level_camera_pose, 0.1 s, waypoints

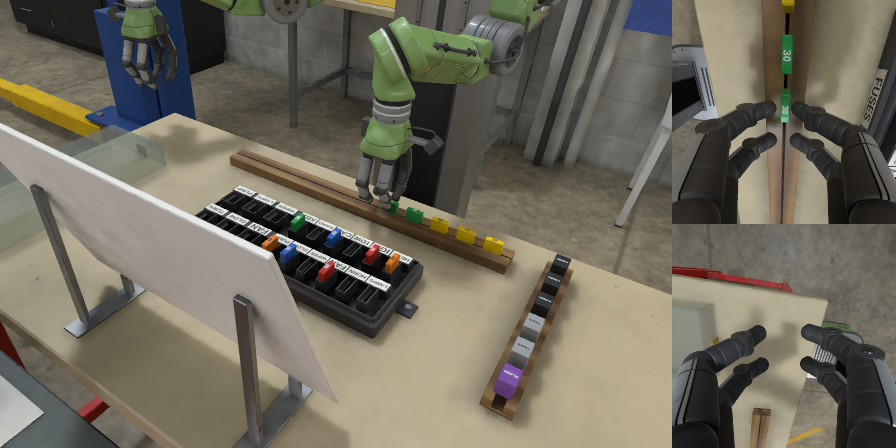R -383 413 1081, 0 100 0, 39 0 92, 32, tips 18 -24 146, 18 24 146, -18 24 146, -18 -24 146. L 100 483 744, 0 100 0, -55 0 -84, 14, tips 19 14 147, 18 -15 146, -18 -15 146, -18 14 147. Base. Camera 530, 2 59 80, 100 -4 0
R404603520500600500539500592032t500500500i500500500m500500500r500500500 L525621436500600500445500416014t500500500i500500500m500500500r500500500 B500500500

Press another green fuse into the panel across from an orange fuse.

R404603520500600500540500592033 L525622436500600500446500416000t500492500i500507500m500508500r500492500 B500501501
